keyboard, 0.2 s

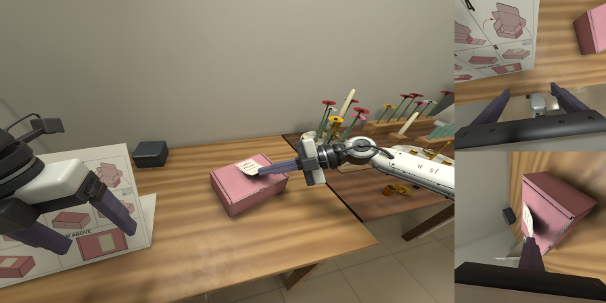R 117 361 354, -86 47 18, 30 77 -56, 0. L -249 307 128, 9 100 2, 97 -9 24, 110. Camera 488, 0 62 79, 100 0 0

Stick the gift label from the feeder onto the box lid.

R> d3 f13 s4
